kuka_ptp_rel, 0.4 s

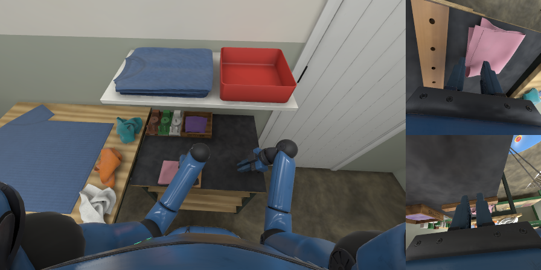R joints 12 2 110 41 -115 -85, 430 -157 90, 0 60 -80, -100 0 0, 15. L joints -30 4 107 -24 -115 24, 424 110 55, 10 36 -93, -7 93 36, 31. Torso joints 619. Head 3 54. Camera 103 4 794, 58 3 -81, 5 -100 0

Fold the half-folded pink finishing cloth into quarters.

L: PTP_REL {A1 8.08, A2 -1.16, A3 3.66, A4 12.31, A5 0.46, A6 -2.52}
L: GRIP(39.2)
